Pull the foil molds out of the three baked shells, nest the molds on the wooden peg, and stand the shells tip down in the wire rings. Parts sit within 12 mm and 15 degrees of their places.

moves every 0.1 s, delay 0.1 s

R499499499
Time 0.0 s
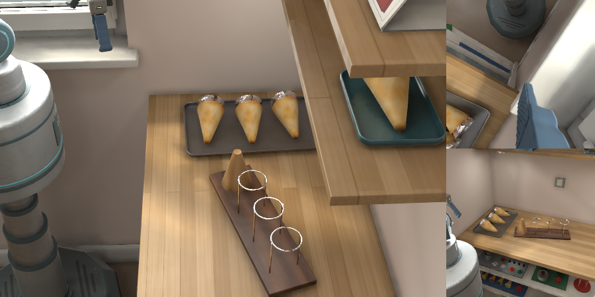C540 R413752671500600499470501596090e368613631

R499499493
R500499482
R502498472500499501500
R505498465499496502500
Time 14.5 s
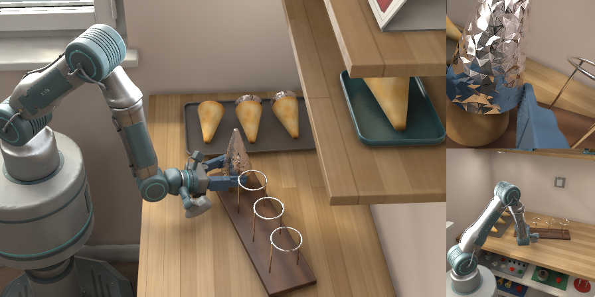C540 R517803575593524528530494405082e430696570

hold
R499500501
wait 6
R499498501500500500508
hold
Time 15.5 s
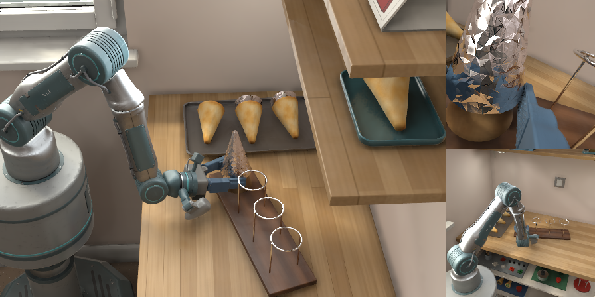C540 R517804575593524528530494405082e432698569

hold
hold
hold
hold
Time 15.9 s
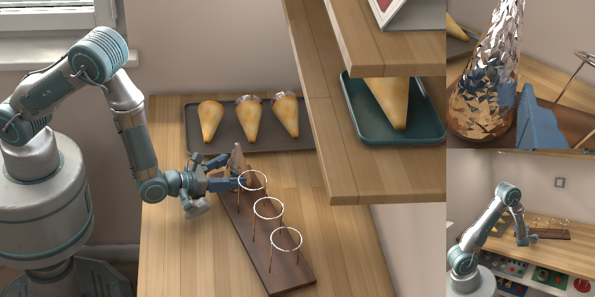C540 R517804575593524528530495405090e431698569

R494496498
R488493496
R482488494
R478483496500499501500
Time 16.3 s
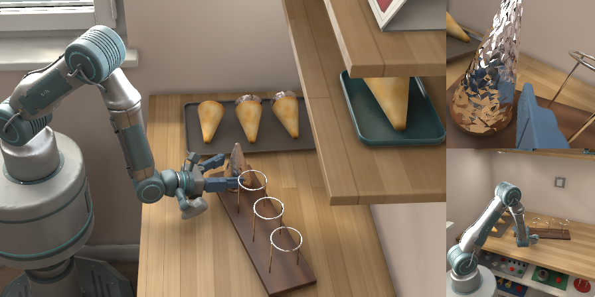C540 R514803574593524528530495405090e430697569

R474476506501496504500
R473472518500492508500
R476471536498487513500
R481474550495483517500
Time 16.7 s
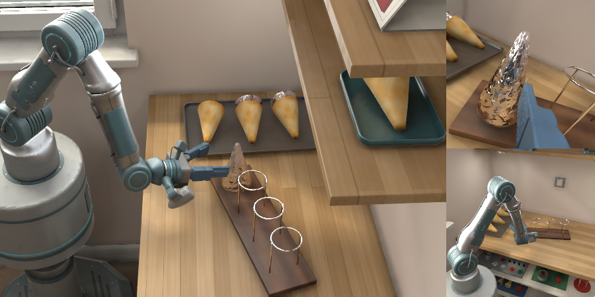C540 R504793578588531535538497407090e418687571

R489478560491480518500
R497482563489479516500
R505485564487479513500
R510488564485479510500
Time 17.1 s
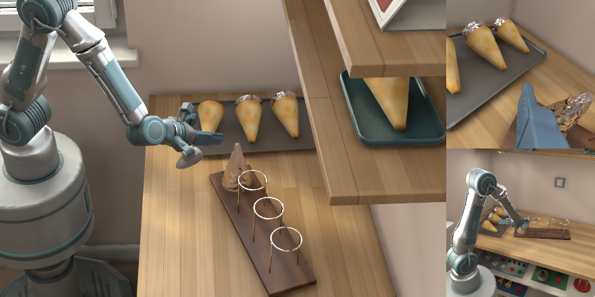C540 R501785602566555551562498421090e403675587

R515490564484480507500
R519492563484481504500
R522494561484482502500
R524497559483482500500
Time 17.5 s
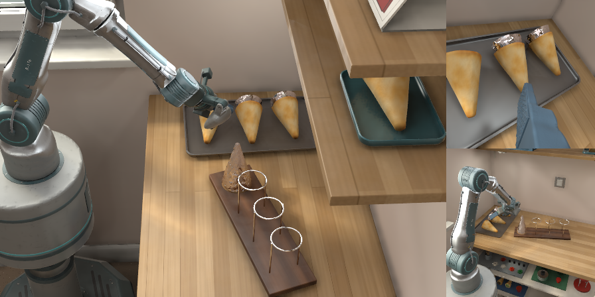C540 R508782627546572552581489443090e404674598

R527502557481483499500
R529506554480484497500
R529510547481485496500
R527513538482487495500
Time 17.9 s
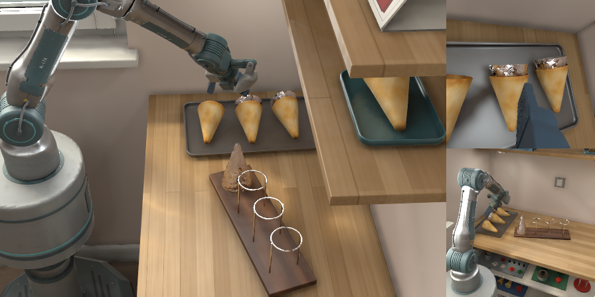C540 R520784650536584540592475470090e414679609

R522514526484490495500
R516512517487493495500
R508506508493496497500
hold
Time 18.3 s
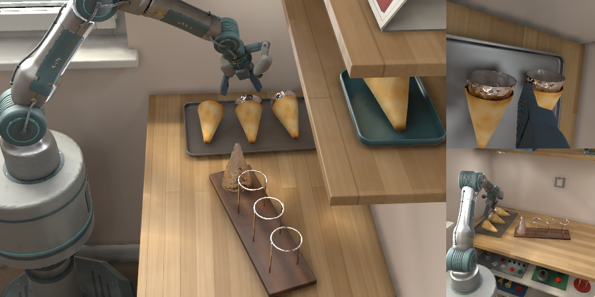C540 R529789661537589526593465489090e423686619

hold
hold
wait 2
R499499499
R499500498
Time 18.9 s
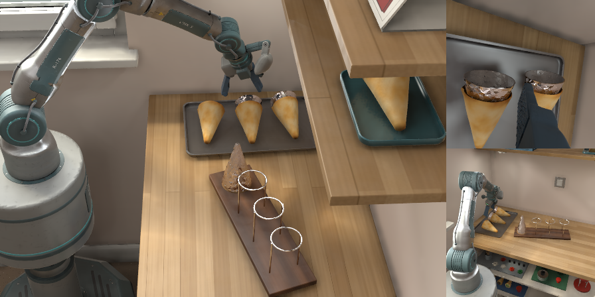C540 R530790661537589526593464490090e424687620

hold
R499499499
hold
hold
R498503502503498501500
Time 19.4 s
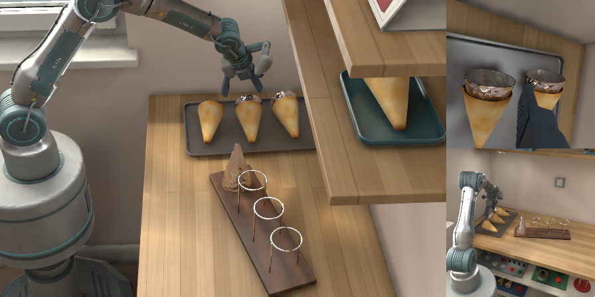C540 R530790660537589526593464490090e424687620

R497507503507496501500
R499509504510496501500
R501507504511496499500
R503507504511496498500
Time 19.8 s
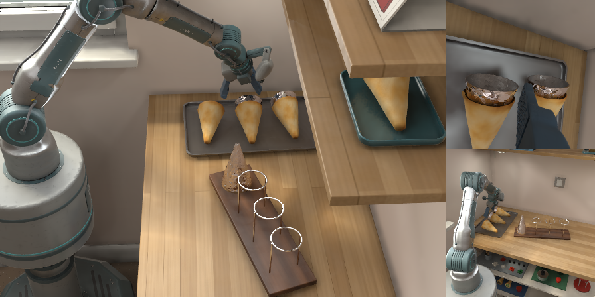C540 R529793662535587535594466490090e426688618

R504508503511496497500
R505510505512496498500
R506511507512497498500
R506511509510497498500
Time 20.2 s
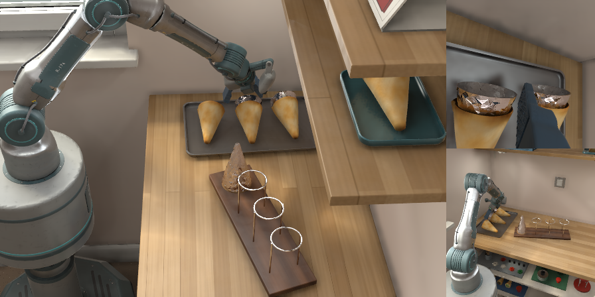C540 R531797663535580550593466490090e431691615

R505510509508497498500
R501506507
R497501503
hold
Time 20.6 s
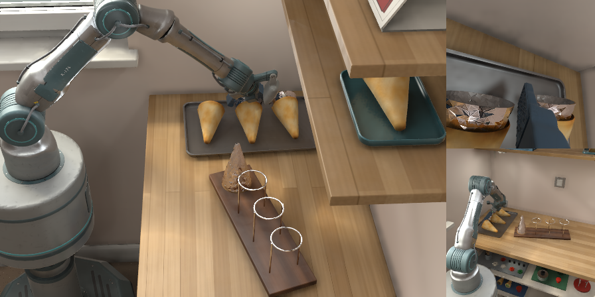C540 R533801667534573560593465489090e436696615

hold
R499499500
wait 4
R499498500
hold
hold
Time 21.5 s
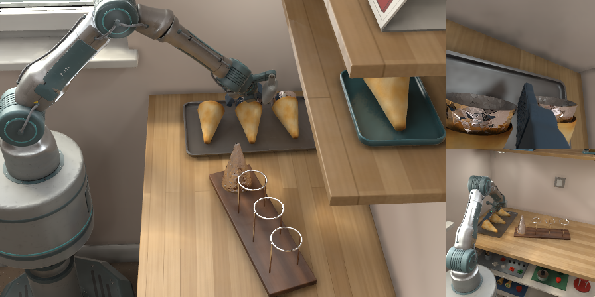C540 R532801667534573560593465489090e436695615

hold
R499500499
R500502498
hold
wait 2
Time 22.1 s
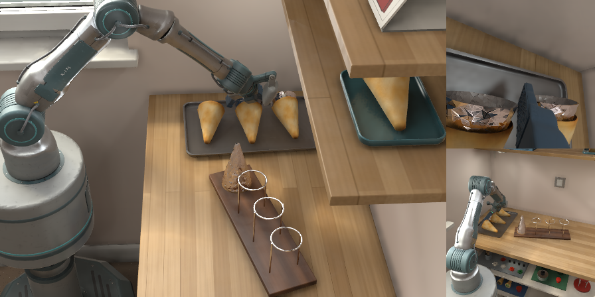C540 R533802666534573560593465490090e436696615

R498499500500500499493
hold
hold
hold
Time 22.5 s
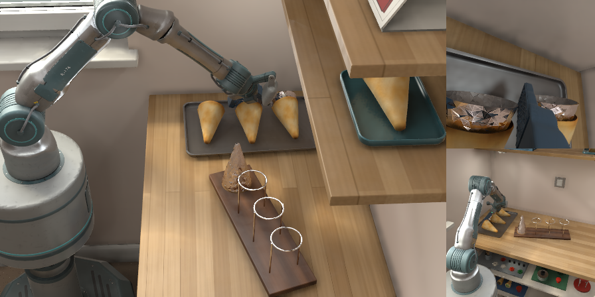C540 R533802666535572560593464489084e436695615

hold
hold
R499499500500500500497
hold
hold
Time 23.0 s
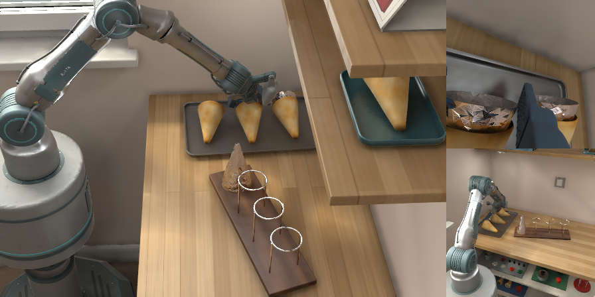C540 R533802666534573560593464489083e436695615

hold
hold
hold
R500497504
R500494509501500501500
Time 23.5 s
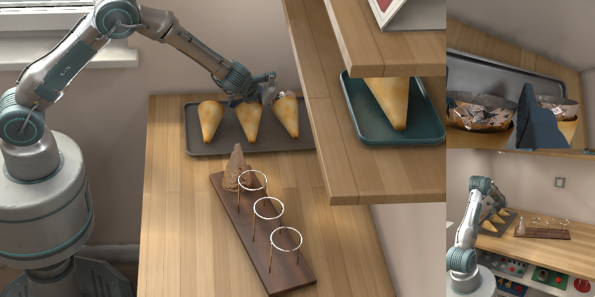C540 R533802667534573560593465489082e436695615

R498490517503500501500
R497485523507500501500
R496478527513500501500
R496472526518500501500
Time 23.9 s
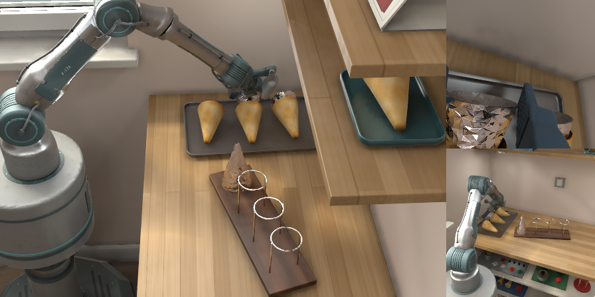C540 R532798674533569564593467487082e436695617

R497464521523500501500
R498457516526499501500
R499451509525499500500
R500449504519500498500
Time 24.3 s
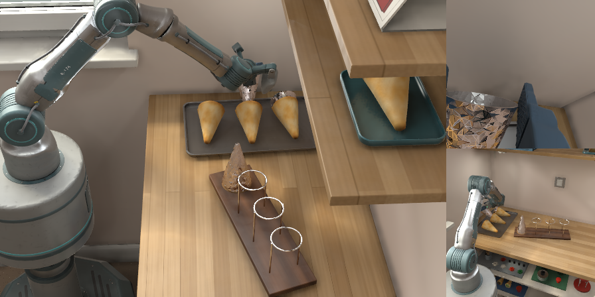C540 R532783683532546583594475477082e436695616

R499452498508500494500
R498458492496500490500
R498470481482501483500
R499480471472503477500
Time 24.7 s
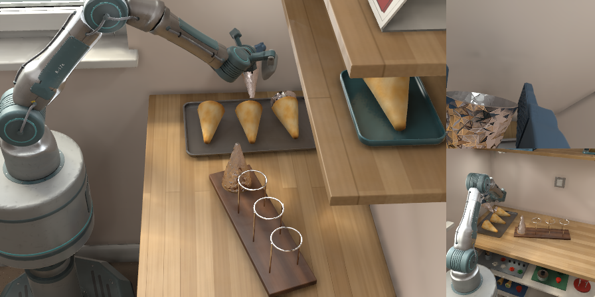C540 R532765681537538585591466476082e430690613

R499491459464503474500
R498497449460504474500
R496502440458504476500
R493505434458504478500
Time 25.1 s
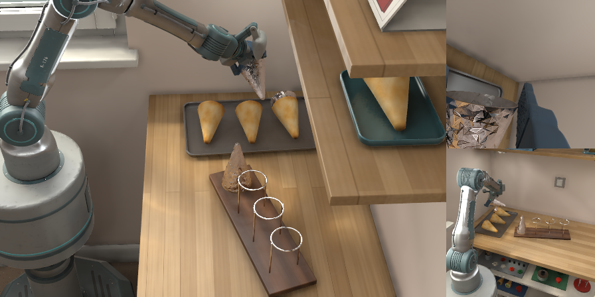C540 R532762663557558558571429501082e414679611

R492506429457504481500
R491505430459504483500
R492502444467503487500
R492504459476503492500
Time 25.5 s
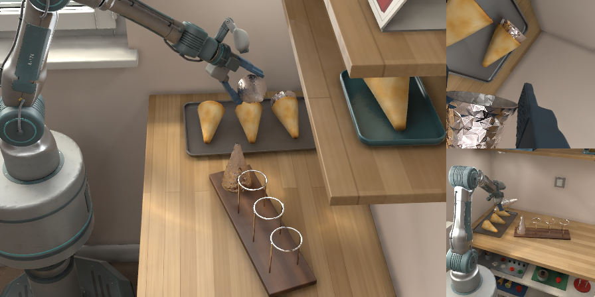C540 R529763635575563520551425542082e400673608

R493505468481502495500
R494504471482502496500
R493502469481502495500
R490502459472501494500
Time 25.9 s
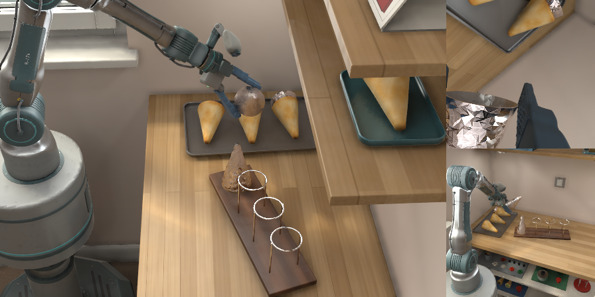C540 R527763622580560502547436561082e396671608

R487503447461500493500
R485507447457499495500
R485512456459498496500
R488522468469498498500
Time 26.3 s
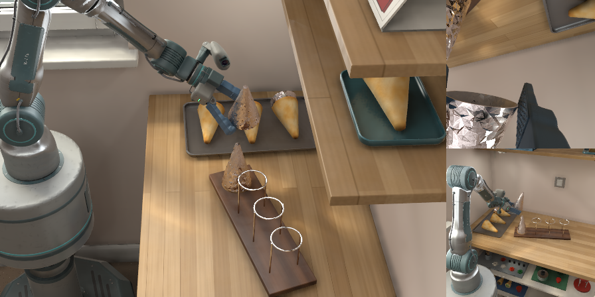C540 R522765603585546475540472587082e396671607

R492531477481499499500
R495538483491500500500
R496542487496501500500
R497542492
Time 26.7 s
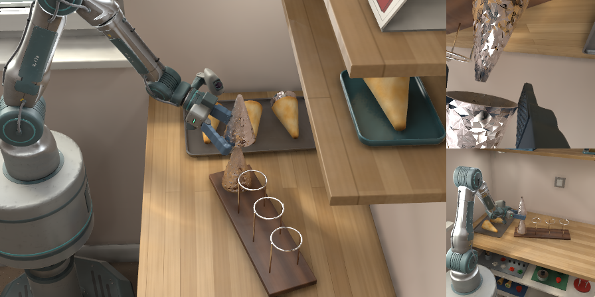C540 R519779594587538467538494592082e406675608

R497541495
R498535497
R498528499
R498516500
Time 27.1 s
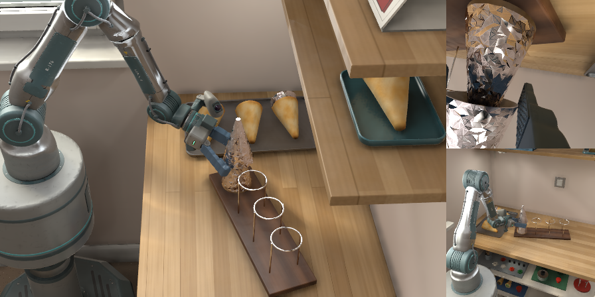C540 R518795592586537466538494592082e421683609

hold
R499499500
hold
hold
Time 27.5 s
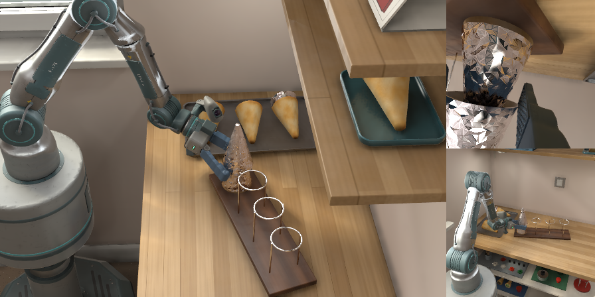C540 R518798592586537466539494592082e425686609

hold
R499510499
R500520499
R500522499
R500514500
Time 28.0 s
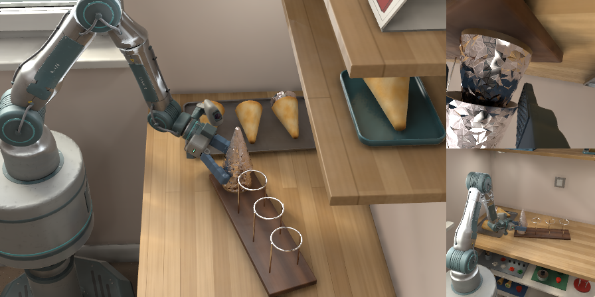C540 R518802592586538466539494592082e429689610

R498506500
hold
hold
hold
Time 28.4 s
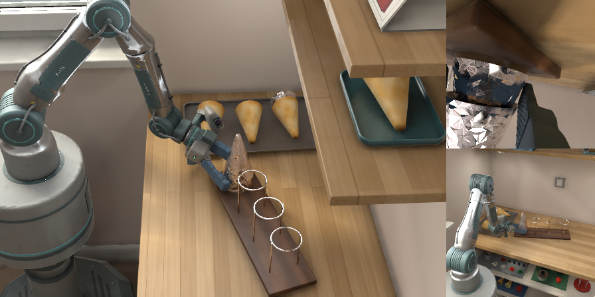C540 R518806591586537466539494592082e432691610

R499499500500500500508
hold
hold
hold
hold
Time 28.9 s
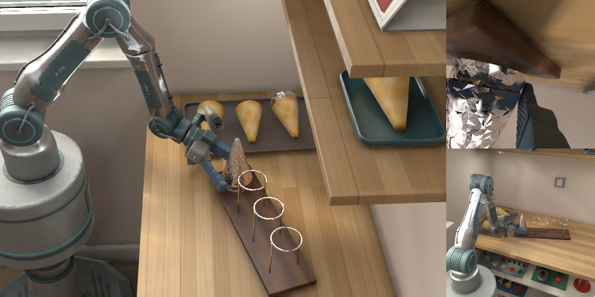C540 R518806591586538466539494592090e432691610

hold
R495495503
R491492505
R486487508
R483483509501500500500
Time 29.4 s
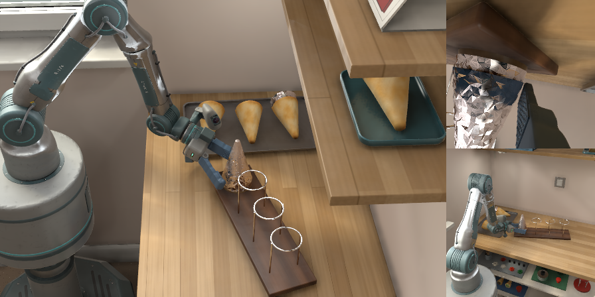C540 R516805593586538466539494592090e431690611

R482478513506501500500
R485476516513502501500
R495476522524503502500
R507479528534505503500
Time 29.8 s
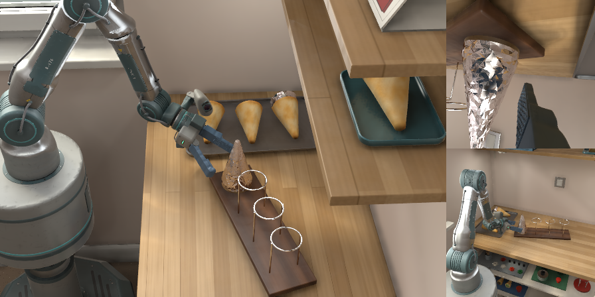C540 R510796598585542470541483590090e420682612

R520482536540507505500
R529484543542508507500
R535484548541508508500
R538485550539507509500
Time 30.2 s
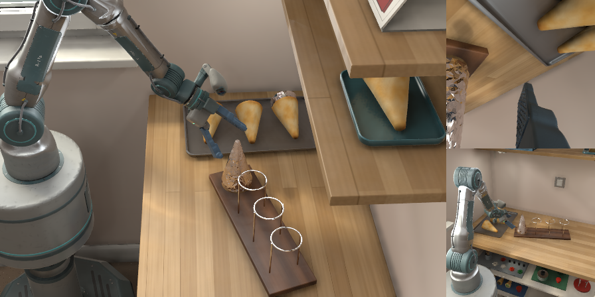C540 R519790614579560490553442562090e409676610

R537486549535507510500
R535486546531506511500
R535485548527505512500
R536484550525505514500
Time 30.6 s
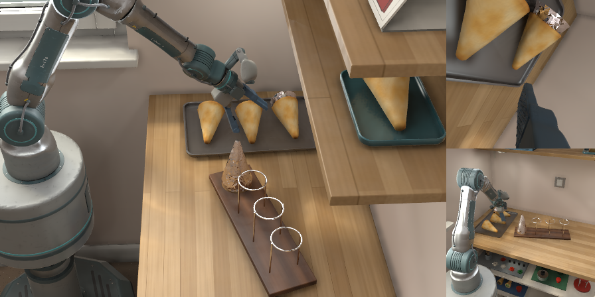C540 R534785633569571513567430523090e414679611

R536487552522504517500
R535491553519502519500
R530500549512500519500
R524509543505498518500
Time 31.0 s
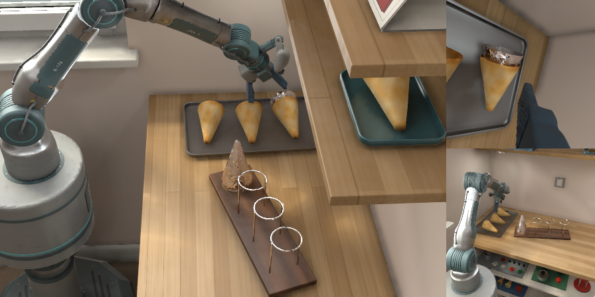C540 R549781654551580531584446500090e428688615

R517517533500497514500
R510519523497497510500
R504514512496498506500
R501505504
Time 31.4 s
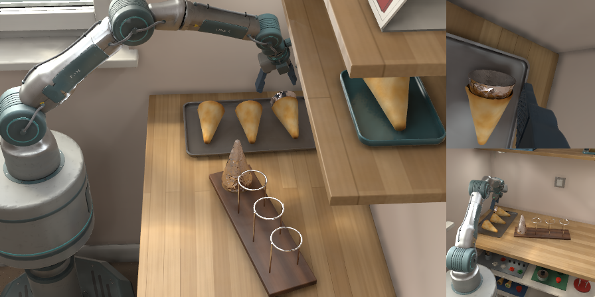C540 R556788667533589532593464504090e443705622

hold
hold
R499501500501499500500
R501508501507497501500
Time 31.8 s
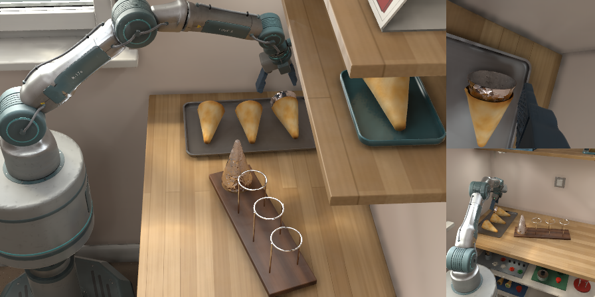C540 R556789667533589531593465504090e445708623

R503515503513495501500
R506520505518493501500
R508521509520492500500
R508521511518494499500
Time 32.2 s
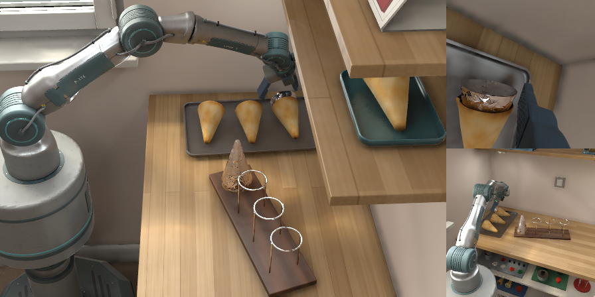C540 R558796669528582549594466505090e449712620

R506518513515495499500
R500509509509497499500
R497502504504499500500
hold
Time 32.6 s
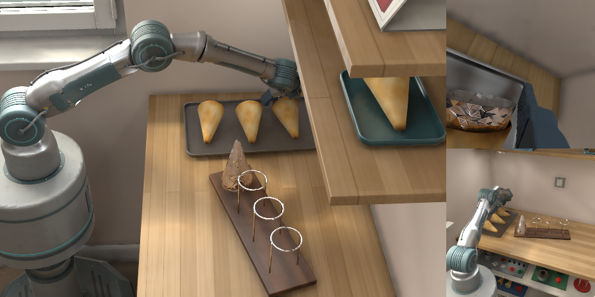C540 R560802673525572564593464504090e455721617

R497499500
hold
hold
hold
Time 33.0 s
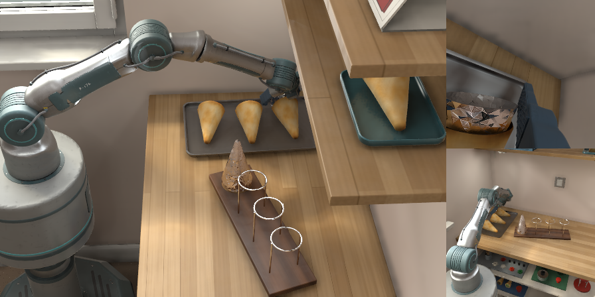C540 R560802673525572565593464504090e455721617

R499499500500500500493
hold
hold
hold
hold
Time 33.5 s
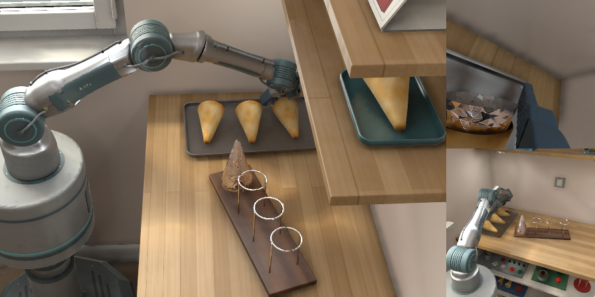C540 R560802673525572565593465504088e455721617

hold
hold
hold
R498498500500500500497
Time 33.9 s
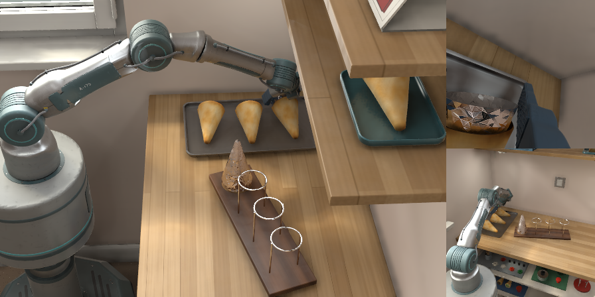C540 R560802673525572565593465504084e455721617

hold
hold
hold
hold
hold
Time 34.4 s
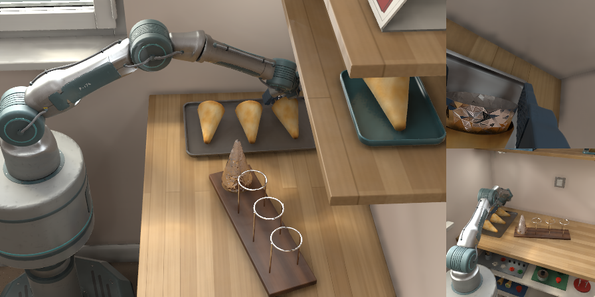C540 R559802673525572565593465504082e455721617

R498497503
R497495508
R496490516503500500500
R494484523508500501500
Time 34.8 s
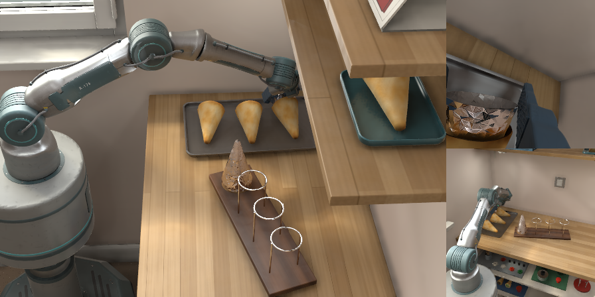C540 R559801675525572565593465504082e455721617

R493477524514500503500
R493471521520500505500
R494465515525499506500
R496461509529499506500
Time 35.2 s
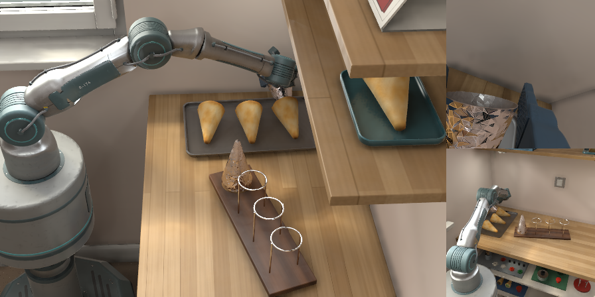C540 R557792685522557579595470496082e454720618

R498455503529500505500
R499451499526500505500
R498447495518499503500
R495450492508498502500
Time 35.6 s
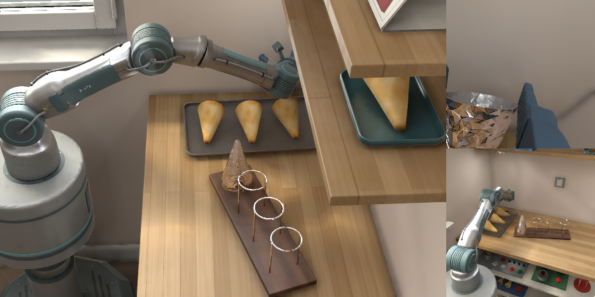C540 R557774686518526595597481486082e456722614

R491458485493496501500
R486470476479495500500
R483483463467496500500
R480494451460499501500
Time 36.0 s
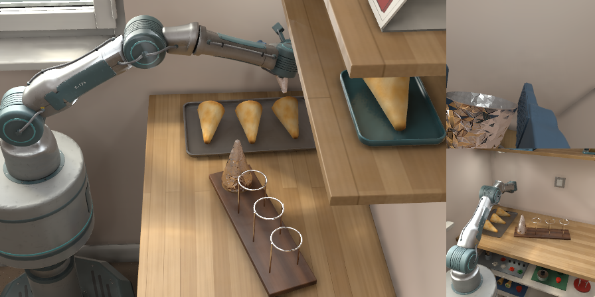C540 R553759678513540591598480495082e452715611

R479502440457502502500
R478506433456504504500
R478509428456506505500
R478509426456507505500
